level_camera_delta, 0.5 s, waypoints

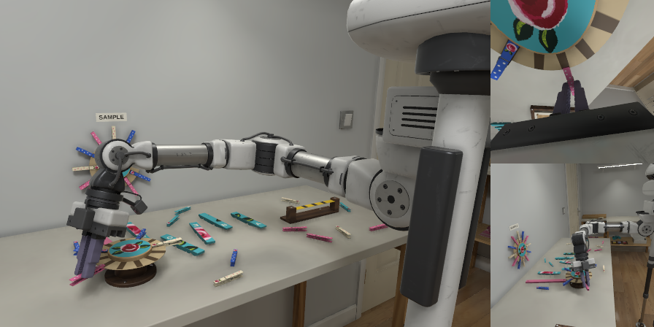R -298 334 593, -18 92 -34, 88 0 -47, 9. Base. Camera 398, 0 20 98, 100 -2 0

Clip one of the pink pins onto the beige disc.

R506500511500500500491 B500500500
